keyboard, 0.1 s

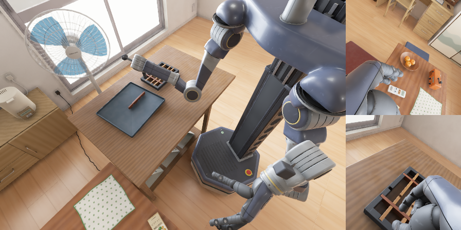R -199 727 815, -19 97 13, 41 -4 91, 8, tips 15 31 124, 15 63 126, 6 44 74, -10 40 66, -21 39 59. L 88 509 75, -82 50 26, 12 -31 95, 96, tips 15 12 123, 21 -106 124, 4 -106 125, -13 -107 122, -28 -104 102. Base. Camera 815, -4 82 57, 100 5 0

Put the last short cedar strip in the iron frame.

R> a7 s16 i3 q7 j3 x1
